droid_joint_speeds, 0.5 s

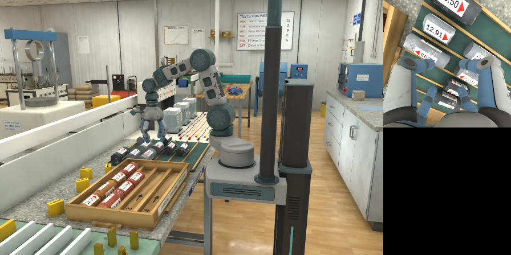R joints 58 -50 12 110 -1 59 97, 494 -187 111, -1 1 -100, -26 -97 -1, 79, tips 0 -49 157, 49 0 157, 0 49 158, -49 0 158. Torso joints 551. Base. Camera -46 1262 537, 22 -94 -24, -97 -23 -1

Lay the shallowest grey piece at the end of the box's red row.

[0.09, 0.21, 0.27, -0.17, 0.01, -0.11, 0.65, 0.50, 0.000, 0.000, 0.000, 0.000, 0.000, 0.000, 0.000, 0.000, 0.000, 0.000, 0.000, 0.000, -0.001, 0.000, 0.000, 0.000]
